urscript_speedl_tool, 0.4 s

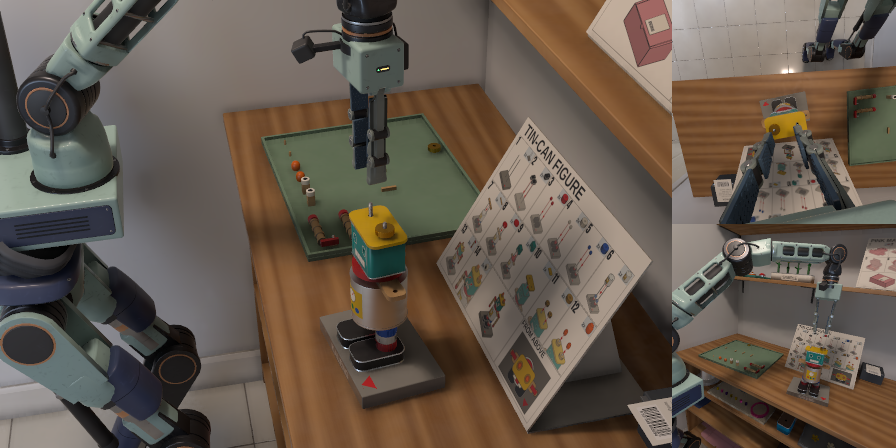R 20 663 1184, -1 100 0, -38 0 93, 36. Base. Camera 1012, -2 54 84, 100 4 0

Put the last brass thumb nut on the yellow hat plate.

speedl(in_tool([0.006, 0.145, -0.021, 0.03, 0.09, -0.65]), a=5)
rq_move(184)
set_base([0.000, 0.000, 0.000])
